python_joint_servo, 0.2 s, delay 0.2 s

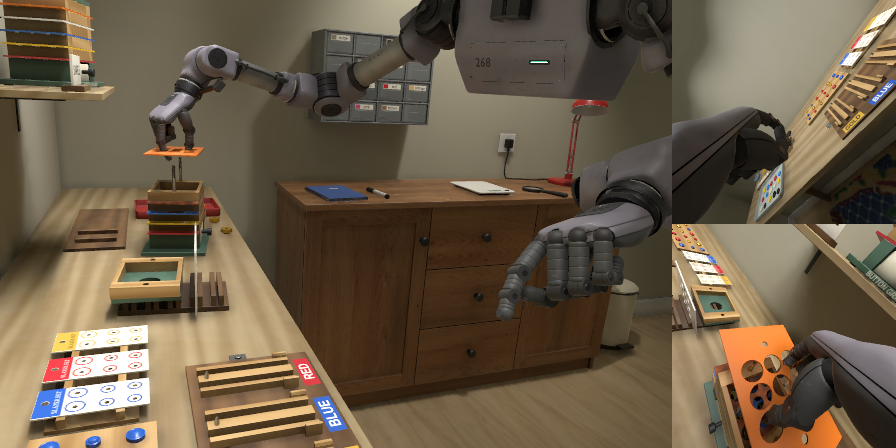R joints 17 57 87 64 -74 -12, 506 -576 221, -9 2 -100, 98 17 -9, 25, tips 15 16 124, 22 67 125, 5 45 63, -12 42 56, -28 40 51. L joints -15 27 124 2 -48 3, 471 387 185, 43 30 -85, -90 25 -36, 0, tips 32 -78 94, 26 -110 121, 5 -40 64, -11 -38 59, -27 -36 54. Torso joints 579. Base. Camera 926 629 396, -58 -78 -26, -81 58 5
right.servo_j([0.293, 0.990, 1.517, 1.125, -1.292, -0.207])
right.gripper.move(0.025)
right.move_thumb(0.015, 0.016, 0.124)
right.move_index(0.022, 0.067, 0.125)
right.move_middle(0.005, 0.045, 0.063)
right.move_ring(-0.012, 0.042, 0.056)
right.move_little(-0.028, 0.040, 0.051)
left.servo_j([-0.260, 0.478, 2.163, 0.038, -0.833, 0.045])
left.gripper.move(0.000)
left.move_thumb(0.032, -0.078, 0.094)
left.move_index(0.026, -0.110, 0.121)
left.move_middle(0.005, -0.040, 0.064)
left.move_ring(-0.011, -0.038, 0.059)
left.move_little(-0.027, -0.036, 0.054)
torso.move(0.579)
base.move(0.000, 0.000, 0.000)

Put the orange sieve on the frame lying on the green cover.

right.servo_j([0.439, 0.747, 1.578, 0.880, -1.473, -0.153])
right.gripper.move(0.010)
right.move_thumb(0.017, 0.034, 0.121)
right.move_index(0.021, 0.052, 0.121)
right.move_middle(0.005, 0.045, 0.064)
right.move_ring(-0.012, 0.042, 0.057)
left.servo_j([-0.259, 0.477, 2.162, 0.038, -0.833, 0.044])
left.move_index(0.027, -0.110, 0.121)
left.move_middle(0.005, -0.040, 0.065)
